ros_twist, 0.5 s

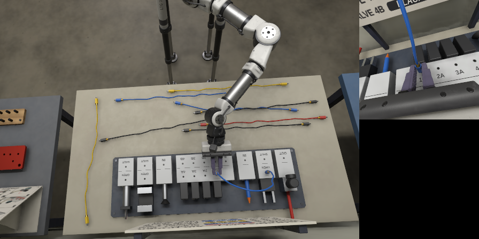R 958 44 91, 82 0 -58, -1 -100 -1, 14. Base. Camera 1089 -66 1110, -33 -3 -94, 5 100 -4

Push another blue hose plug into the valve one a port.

twist: {linear: {x: 0.003, y: 0.000, z: -0.037}, angular: {x: -0.01, y: 0.00, z: 0.00}}
gripper: {position: 0.000}
cmd_vel: {linear: {x: 0.000, y: 0.000}, angular: {z: 0.000}}
